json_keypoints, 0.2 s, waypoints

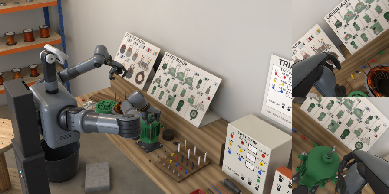R 524 -169 196, -1 -1 -100, 100 4 -1, 0, tips 17 34 108, 25 56 109, 6 45 65, -13 42 58. L 546 260 289, -1 0 -100, -99 -11 1, 28, tips 17 -16 108, 27 -78 109, 6 -44 75, -13 -40 66. Base. Camera -402 -1595 1292, 46 74 -48, 85 -53 0
{"right": {"points": [524.4, -168.2, 315.7, 513.7, -169.8, 195.8, 533.7, -169.0, 195.6], "thumb": [16.8, 34.0, 107.6], "index": [24.7, 55.8, 109.2], "middle": [5.6, 44.7, 64.9], "ring": [-13.4, 41.9, 57.7]}, "left": {"points": [546.8, 259.9, 409.2, 522.1, 257.3, 289.3, 570.2, 262.4, 289.0], "thumb": [16.9, -15.7, 107.7], "index": [26.8, -77.5, 109.4], "middle": [5.6, -43.7, 74.6], "ring": [-13.1, -40.5, 66.3]}, "base": [0.0, 0.0, 0.000]}

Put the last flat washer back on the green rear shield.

{"right": {"points": [524.5, -168.2, 310.5, 513.8, -169.8, 190.6, 533.8, -169.0, 190.5], "thumb": [18.1, 37.8, 106.2], "index": [24.8, 52.1, 107.7], "middle": [5.6, 44.7, 64.8], "ring": [-13.3, 41.9, 57.6]}, "left": {"points": [546.8, 259.7, 409.2, 522.0, 257.1, 289.4, 570.3, 262.3, 289.1], "thumb": [17.0, -15.7, 107.7], "index": [26.9, -77.9, 109.3], "middle": [5.6, -43.9, 74.4], "ring": [-13.3, -40.6, 66.0]}}
